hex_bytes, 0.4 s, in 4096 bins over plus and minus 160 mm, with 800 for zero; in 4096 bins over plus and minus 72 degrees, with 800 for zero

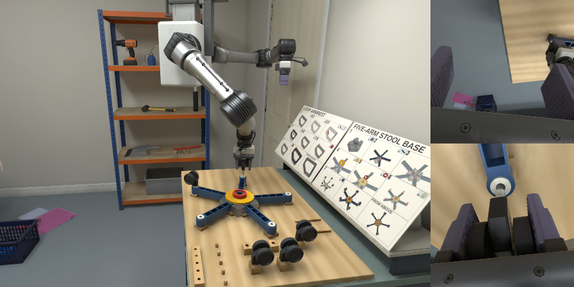R 139 475 1190, 0 100 -1, -99 0 17, 49. L 352 94 1403, 0 100 0, -20 0 -98, 94. Base. Camera 1406, 0 29 96, 100 -1 0

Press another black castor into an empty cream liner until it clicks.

7F47FF83F800800800943800800800800800800000800800800
